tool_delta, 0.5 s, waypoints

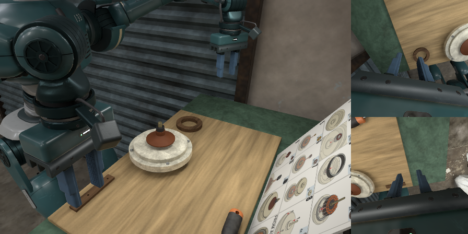R -133 279 278, 0 100 0, -50 0 -87, 35. L 163 273 779, 0 100 0, -87 0 -50, 39. Base. Camera 1318, 0 49 87, 100 0 0

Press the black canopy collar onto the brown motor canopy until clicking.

done
